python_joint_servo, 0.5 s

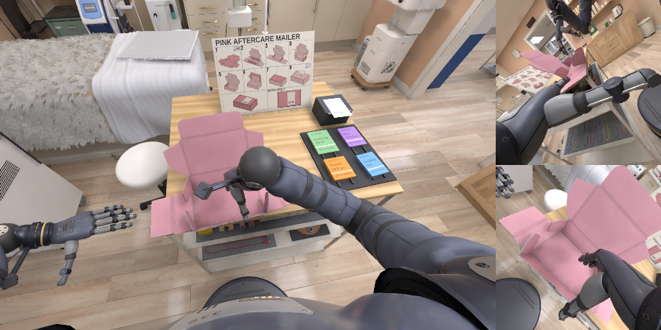R joints 34 17 -54 130 28 -113 52, 362 -17 986, -24 -2 -97, 92 31 -24, 96, tips 18 -13 123, 21 106 124, 4 107 125, -12 107 122, -28 104 102. L joints -12 47 10 82 110 -86 -99, 359 375 859, 9 -40 -91, -19 89 -41, 96, tips 122 -1 31, 27 -144 97, 4 -154 101, -18 -145 97, -39 -123 85. Torso joints 779. Base. Head -8 54. Camera 123 -10 1481, 58 -8 -81, -14 -99 0
right.servo_j([0.591, 0.294, -0.938, 2.264, 0.482, -1.964, 0.914])
right.gripper.move(0.096)
right.move_thumb(0.018, -0.013, 0.123)
right.move_index(0.021, 0.106, 0.124)
right.move_middle(0.004, 0.107, 0.125)
right.move_ring(-0.012, 0.107, 0.122)
right.move_little(-0.028, 0.104, 0.102)
left.servo_j([-0.205, 0.825, 0.172, 1.440, 1.924, -1.498, -1.722])
left.gripper.move(0.096)
left.move_thumb(0.122, -0.001, 0.031)
left.move_index(0.027, -0.144, 0.097)
left.move_middle(0.004, -0.154, 0.101)
left.move_ring(-0.018, -0.145, 0.097)
left.move_little(-0.039, -0.123, 0.085)
torso.move(0.779)
base.move(0.000, 0.000, 0.000)
head.move(-0.141, 0.944)

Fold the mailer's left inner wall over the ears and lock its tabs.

right.servo_j([0.596, 0.320, -0.984, 2.257, 0.496, -1.969, 1.035])
right.gripper.move(0.085)
right.move_thumb(0.015, -0.001, 0.124)
right.move_index(0.021, 0.096, 0.126)
right.move_middle(0.004, 0.102, 0.125)
right.move_ring(-0.012, 0.101, 0.122)
right.move_little(-0.028, 0.101, 0.104)
left.move_ring(-0.018, -0.145, 0.098)
